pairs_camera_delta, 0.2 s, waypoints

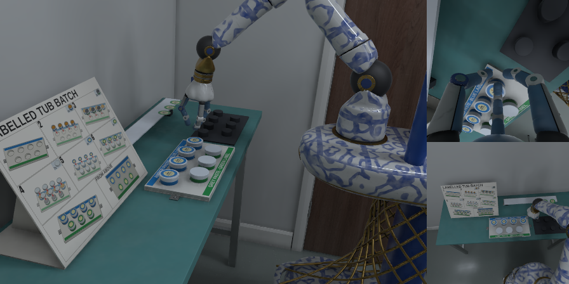R -63 -60 1396, -19 88 43, 95 28 -14, 22, tips 0 -19 146, 16 9 146, -16 9 146. Base. Camera 578, 6 -91 -40

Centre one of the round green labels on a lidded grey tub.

position x=-11 y=-11 z=+21 rotation rx=+2.2 ry=-3.4 rz=+8.1 grip=+1 thumb thumb_x=+0 thumb_y=+0 thumb_z=+0 index index_x=+1 index_y=+0 index_z=+0 middle middle_x=-1 middle_y=+0 middle_z=+0 | base forward=+0 left=+0 turn_left=+0.0
